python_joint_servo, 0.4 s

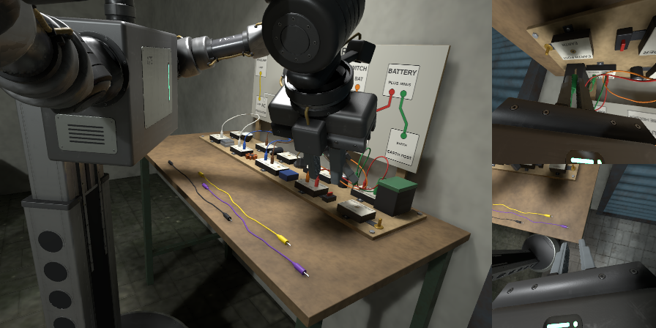R joints 129 71 -108 119 -66 24 88, 470 -347 273, 27 46 -85, 87 -50 0, 20. L joints 109 -2 -126 96 -61 -27 15, 642 55 121, 68 7 -73, -11 99 -1, 11. Torso joints 737. Base. Camera 371 -750 415, -2 94 -33, 100 5 6
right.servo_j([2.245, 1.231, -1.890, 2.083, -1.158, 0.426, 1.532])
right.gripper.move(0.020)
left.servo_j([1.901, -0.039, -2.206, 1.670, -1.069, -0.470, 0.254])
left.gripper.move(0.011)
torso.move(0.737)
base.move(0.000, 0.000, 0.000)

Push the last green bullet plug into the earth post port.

right.servo_j([2.245, 1.233, -1.890, 2.082, -1.157, 0.426, 1.529])
left.servo_j([1.783, -0.051, -2.187, 1.570, -1.068, -0.583, 0.170])
left.gripper.move(0.000)
